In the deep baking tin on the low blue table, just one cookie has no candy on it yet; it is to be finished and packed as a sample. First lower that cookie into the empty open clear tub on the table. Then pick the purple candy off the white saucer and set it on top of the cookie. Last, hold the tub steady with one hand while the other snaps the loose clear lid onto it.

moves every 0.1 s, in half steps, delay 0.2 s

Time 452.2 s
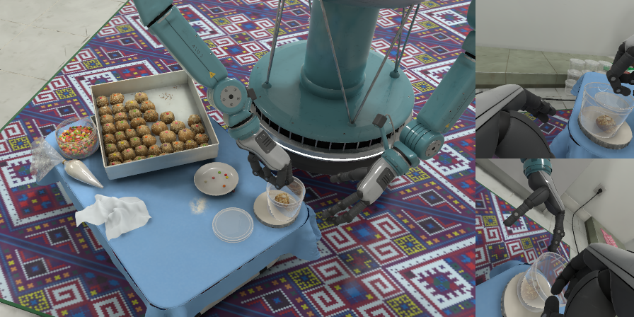C546 R522696420499600498581499441000t518537606i519557608m507543574e460593455 L556705420427565519525500597095t515508624i521398625m504398626e626614455

L490500530
L490500527
L491502524
L493500520
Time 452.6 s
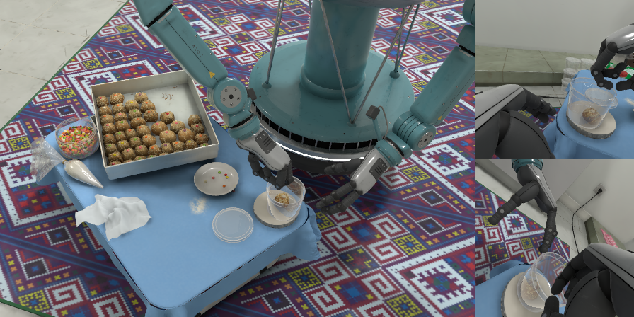C546 R522696420499600498581499441000t518537606i519557608m507543574e460593455 L554705427427565519525500597095t515508624i521398625m504398626e625614459

L494500519
L495500514
hold
L500500503
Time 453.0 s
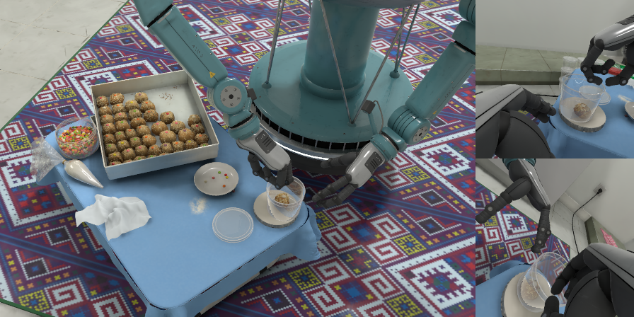C546 R522696420499600498581499441000t518537606i519557608m507543574e460593455 L552705431427565519525500597095t515508624i521398625m504398626e624614462

hold
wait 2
R500498500t500498500i500502500
R500494500
R498494501
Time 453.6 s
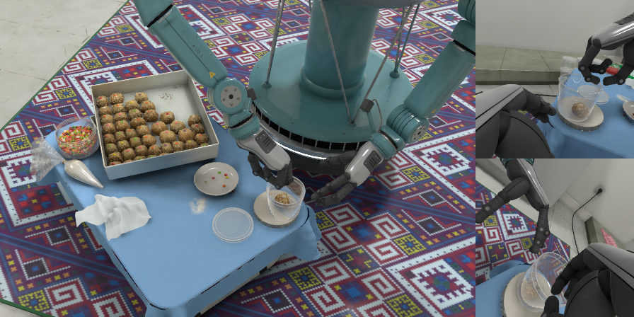C546 R522696420499600498581499441000t518537606i519557608m507543574e460593455 L552705431427565519525500597095t515508624i521398625m504398626e624614462

R497494502501502502500
R496492505501504502500
R496488505500504500500
R493486508500506500500
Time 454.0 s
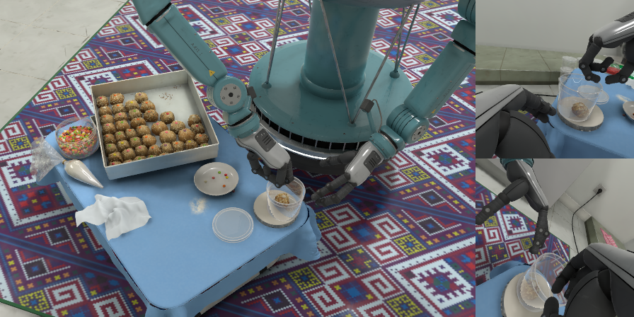C546 R521694420498600498581500441001t518535606i519559608m507543574e458592455 L552705431427565519525500597095t515508624i521398625m504398626e624614462

R491484509498508501500e483492507
R489484513500512500500
R488486514500516500500
R486492515500520500500
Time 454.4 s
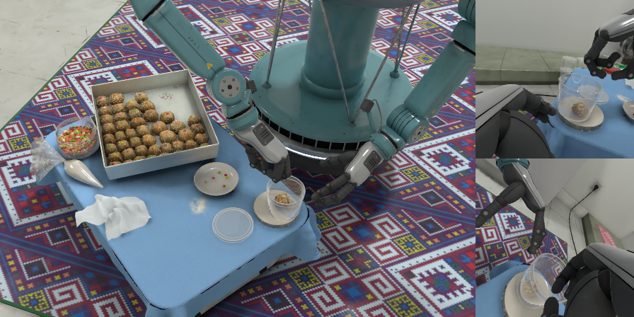C546 R520691422498600498577500437001t518535606i519559608m507543574e455590457 L552705431427565519525500597095t515508624i521398625m504398626e624614462

R487496517500520500500
R487500519500522500500
R485504521500524500500
R485510521500526500500
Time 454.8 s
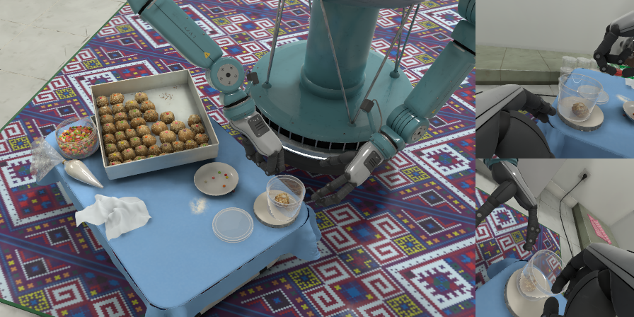C546 R517689425498600498568500426001t518535606i519559608m507543574e452592464 L552705431427565519525500597095t515508624i521398625m504398626e624614462

R484516522498526501500
R485520521498526501500
R487522522500526500500
R488522521500526500500
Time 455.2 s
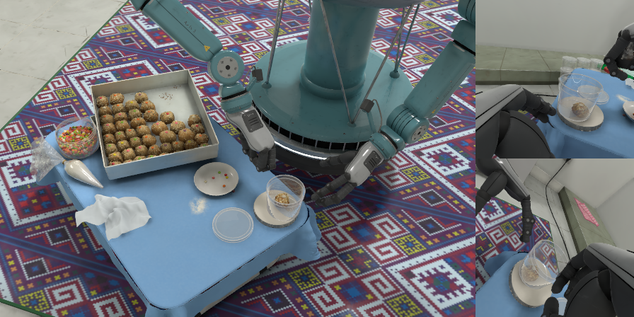C546 R514692430497600499553500415001t518535606i519559608m507543574e452596474 L552705431427565519525500597095t515508624i521398625m504398626e624614462

R489522518500524500500
R492522516500524500500e516516525
R492524516498524501500e518516521
R493524515498522501500e521516522
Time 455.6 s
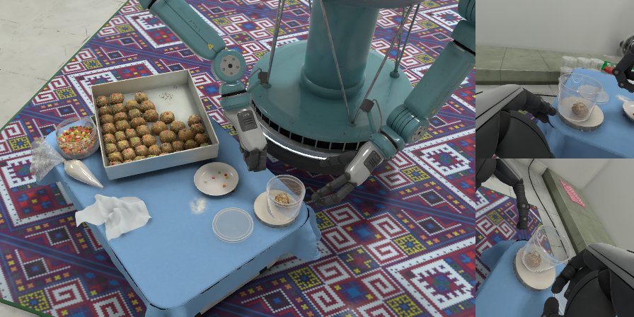C546 R511697434497600500536501407001t518535606i519559608m507543574e455600481 L552705431427565519525500597095t515508624i521398625m504398626e624614462

R495524511500520500500
R496526508500520500500
R498528507500518500500
R499530506500516500500
